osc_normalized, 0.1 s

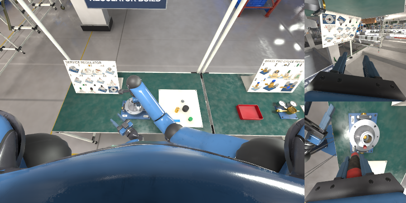R 439 101 239, 0 0 -100, 99 17 0, 30. L 346 257 176, 65 76 3, -75 63 22, 49. Base. Camera 93 1 942, 45 1 -89, 2 -100 0

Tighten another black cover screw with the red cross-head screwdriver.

[0.002, -0.003, -0.005, 0.000, -0.001, 0.333, 0.98, 0.000, 0.000, 0.000, 0.000, 0.000, 0.000, -0.03, 0.000, 0.000, 0.000]
